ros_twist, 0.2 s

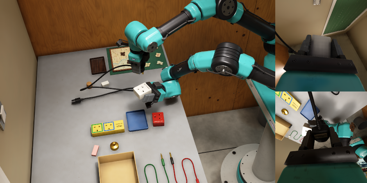R 756 -107 291, 0 -1 -100, -55 -83 1, 46. L 759 -34 190, 83 37 42, -41 91 -1, 55. Camera 904 1068 1386, -8 -68 -73, -99 16 -5

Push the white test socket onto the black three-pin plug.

right_twist: {linear: {x: 0.059, y: 0.145, z: 0.006}, angular: {x: 0.04, y: -0.02, z: -1.11}}
right_gripper: {position: 0.036}
left_twist: {linear: {x: 0.000, y: -0.001, z: 0.000}, angular: {x: 0.00, y: 0.00, z: 0.00}}
left_gripper: {position: 0.045}
